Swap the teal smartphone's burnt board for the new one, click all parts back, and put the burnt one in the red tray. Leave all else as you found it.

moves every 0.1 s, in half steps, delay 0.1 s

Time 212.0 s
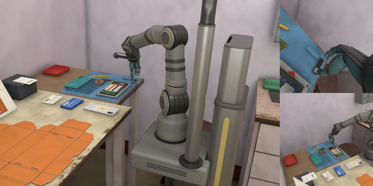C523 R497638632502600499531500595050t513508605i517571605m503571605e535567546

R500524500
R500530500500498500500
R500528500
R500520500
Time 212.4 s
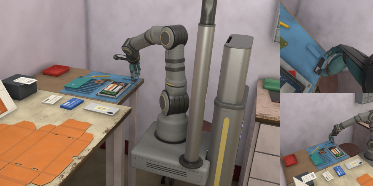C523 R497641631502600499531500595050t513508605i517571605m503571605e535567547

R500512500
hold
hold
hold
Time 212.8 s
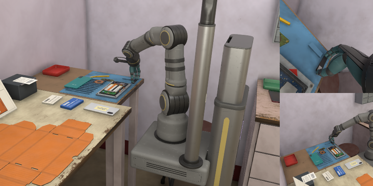C523 R497643631501600500530500595050t513508605i517571605m503571605e534567547

Rt500504500i500495500m500495500
hold
Rt500504500m500495500
Rt500504500i500496500
Rt500503500i500498500m500499500
Rt501508499i500496499m500497499
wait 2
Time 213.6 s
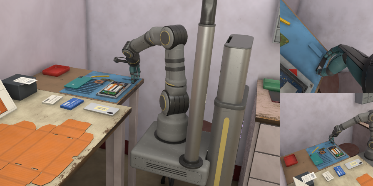C523 R497643631502600500530500595045t513510604i517566605m503568605e534567547

hold
Ri500496500
R498500500
R498498500
R498494500
R500488500
R500480500
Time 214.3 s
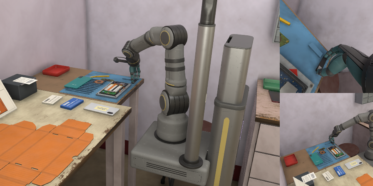C523 R497643631502600500530500595045t513510604i517566605m503568605e534567547

R500476500
R500480500
hold
hold
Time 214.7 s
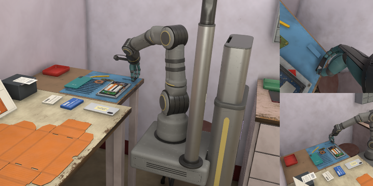C523 R497640631502600500530500595045t513510604i517566605m503568605e535567546

R498498502
hold
hold
R497486497500496500500
R492476490500490500500
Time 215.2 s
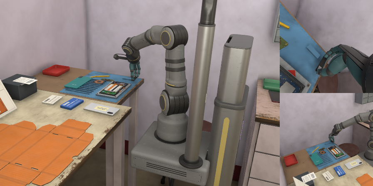C523 R497639631502600500530500595045t513510604i517566605m503568605e535567546

R484474475500478500500
R475482462500466500500
R471492453500456500500
R468498450500452500500e513500446
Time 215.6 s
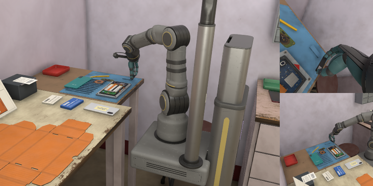C523 R495636628502600500522500598045t513510604i517566605m503568605e536566542

R468498448500450500500
R466498448500450500500
R465498446500450500500
R465500446498450500500
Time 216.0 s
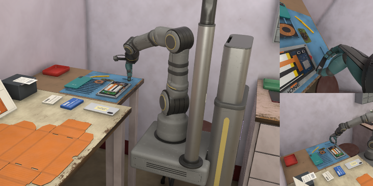C523 R490636619502600501492499600045t513510604i517566605m503568605e538567534

R465500446498450500500
R466500448498450500500
R466498448500450500500
R466498448500450500500
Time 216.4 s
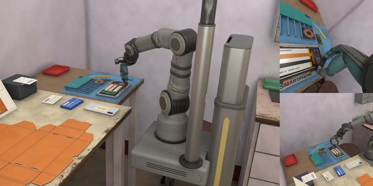C523 R485636611502600501466500594045t513510604i517566605m503568605e542567529

R466498448500452500500
R466500448498450500500
R466500448498450500500
R466500448498450498500
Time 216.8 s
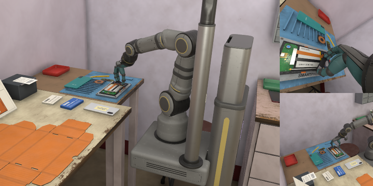C523 R479635603502600501442500582045t513510604i517566605m503568605e547568527

R465500446500450500500
R465498446500450500500
R465498446500450500500
R466498448498450500500
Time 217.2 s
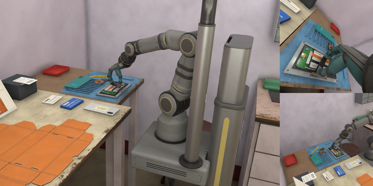C523 R474635594501600502423500563045t513510604i517566605m503568605e551568528

R466500448498452500500
R466502450498452500500
R472510459500462500500
R481518471500472500500
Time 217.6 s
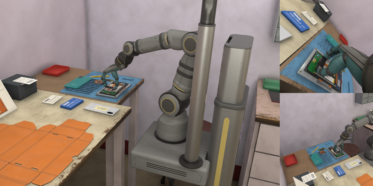C523 R470635587501600502410500544045t513510604i517566605m503568605e554568531

R490516484500484500500
hold
R498504498
hold
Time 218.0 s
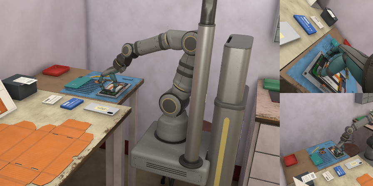C523 R468638583501600502405500532045t513510604i517566605m503568605e554568533

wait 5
R498506500
R498510500
R498512502
R498508502
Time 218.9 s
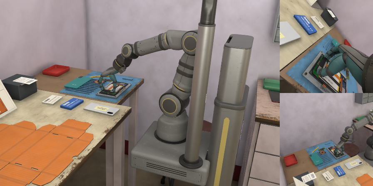C523 R467638583501600502405500532045t513510604i517566605m503568605e554568534

hold
hold
hold
hold
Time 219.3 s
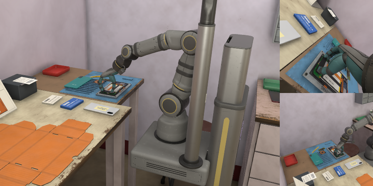C523 R467639583501600502405500532037t514517604i517565605m503567605e553568534

Rt499498500i500499500m500499500
Rt499494501i500503500m500501500
Rt499492501i500505500m500503500
Rt500492500i500505500
R500502502t500494500
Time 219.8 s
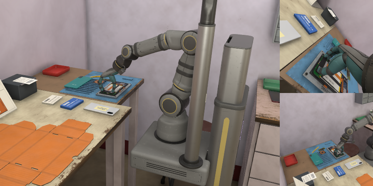C523 R467639583501600502405500532043t513513604i517567605m503569605e553568534

hold
Rt500499500
hold
Rt500501500
hold
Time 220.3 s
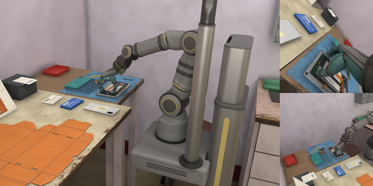C523 R467640583501600502405500532050t513508604i517570605m503570605e554568534

R498496500
R498492500
R498484500
R500480502
hold
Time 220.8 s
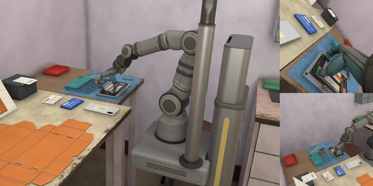C523 R467639583501600502405500532050t513508604i517570605m503570605e554568534

R500490500
hold
R498498500
hold
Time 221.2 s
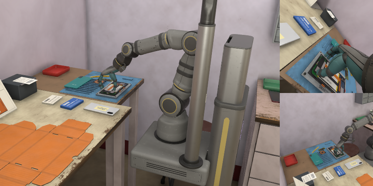C523 R467637583501600502405500532050t513508604i517570605m503570605e554568533

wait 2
R500504500498502500500t500506500i500494500m500495500
R502508500496504501500t500511500i500489500m500489500
Rt500510499i500494500m500497500
R502506502t500501500i500499500m500499500
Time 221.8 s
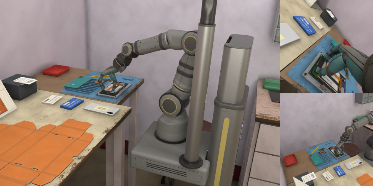C523 R468637583501600501406500533036t513515605i517563605m503563605e554568533

Rt500502500i500497500m500497500
R500504502t501510498i500492498m501495499
R498506502t502526492i500482495m501491497
R498508500t500499500i500501500m500500501
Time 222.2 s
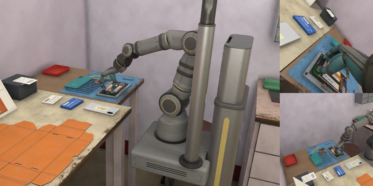C523 R468638583500600500406500534023t513523603i517557604m504560604e554568533

R498510500t499492502i500506502m500501501
R500512500
R500514502
R500514502
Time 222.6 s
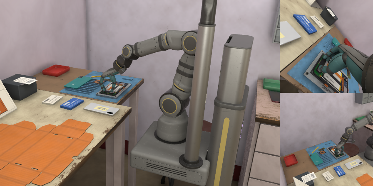C523 R468639583500600500406500534026t513521604i518559605m504560605e554568534

R500516502
R500518502t500498501m500500501
R500520502
R500516502t499497501
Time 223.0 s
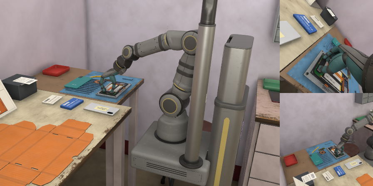C523 R468640583500600501406500534026t513520604i518559605m504559605e554568534

R500508500m499501501
R500498500
R500488500t499497501i500502501
R500480502t499496501
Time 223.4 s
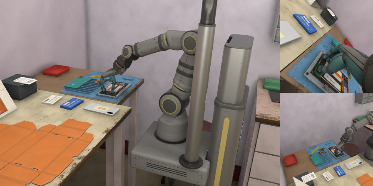C523 R468639583501600500406500534027t513520604i517559605m503559605e554568534

R500478502t500499500
Ri500499500
Rt500502499m501500499
hold
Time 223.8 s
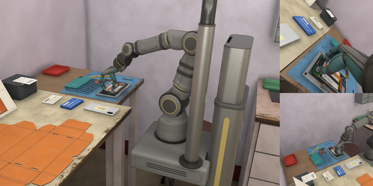C523 R468637583501600500406500534030t512518605i518561606m503560606e555568533

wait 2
R493500516t500497500i500503499m500503500
R485500536500498500500t500492500i500507499m500507500
R472500568
R460500597500496502500
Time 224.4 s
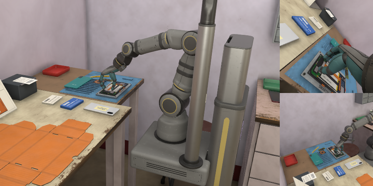C523 R467637584501600500406500534034t512516604i518563605m504563605e553568534

R451500620502496502500
R447500631502494502500
R446500637504494501500
R448500633
